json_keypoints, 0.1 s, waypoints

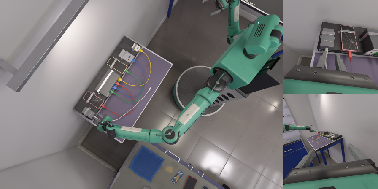R 440 -225 1055, 40 92 -7, 92 -40 -2, 110. L 518 886 929, 73 7 -68, 8 -100 -1, 28. Base. Camera 244 712 2238, 11 -12 -99, -75 -66 -1
{"right": {"points": [392.2, -334.6, 1063.6, 380.1, -198.9, 1056.2, 499.3, -250.6, 1053.9]}, "left": {"points": [429.9, 878.2, 1009.8, 520.0, 862.0, 928.4, 516.0, 910.2, 928.8]}, "base": [0.0, 0.0, 0.000]}

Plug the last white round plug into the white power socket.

{"right": {"points": [392.9, -334.3, 1063.1, 380.8, -198.6, 1055.9, 500.0, -250.3, 1053.6]}, "left": {"points": [409.7, 844.2, 1010.1, 493.1, 808.5, 927.9, 500.1, 856.4, 928.5]}}
